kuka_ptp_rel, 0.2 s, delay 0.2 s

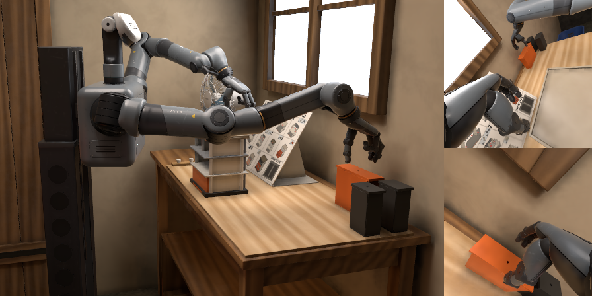R joints 78 18 -18 36 37 -71 1, 815 -155 930, 0 0 -100, 96 28 0, 70, tips 17 4 123, 28 90 124, 6 90 125, -13 40 67. L joints 3 129 22 137 114 -44 35, 460 171 1018, 0 0 -100, -91 42 0, 50, tips 17 -13 123, 27 -80 124, 6 -80 124, -13 -40 67. Torso joints 514. Base. Camera 341 -1563 1262, 4 98 -21, 100 -3 1

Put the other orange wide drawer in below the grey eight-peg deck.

R: PTP_REL {A1 -1.58, A2 -0.29, A3 -0.05, A4 0.76, A5 -0.50, A6 0.92, A7 0.14}
R: GRIP(69.4)
L: PTP_REL {A1 0.24, A2 -0.20, A3 -0.17, A4 0.11, A5 -0.10, A6 -0.13, A7 0.03}
L: GRIP(50.5)
